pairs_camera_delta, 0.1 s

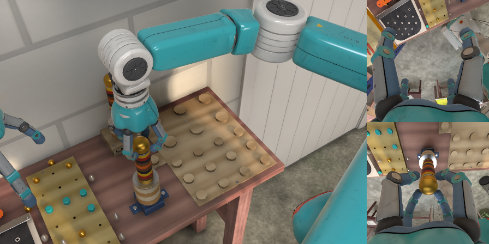R -85 42 786, 3 67 74, 95 21 -22, 42, tips 0 -28 123, 27 0 123, 0 27 123, -26 0 123. L -254 66 543, 2 67 74, 61 -60 52, 126, tips 0 73 123, 73 0 123, 0 -73 123, -73 0 123. Camera 819, -2 -67 -74

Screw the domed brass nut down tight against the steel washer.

R: position x=+0 y=+1 z=+1 rotation rx=-0.7 ry=-18.2 rz=-19.9 grip=-8 thumb thumb_x=+0 thumb_y=+5 thumb_z=+0 index index_x=-4 index_y=+0 index_z=+0 middle middle_x=+0 middle_y=-4 middle_z=+0 ring ring_x=+4 ring_y=+0 ring_z=+0 | L: position x=+1 y=+1 z=+0 rotation rx=+0.0 ry=-0.1 rz=+0.0
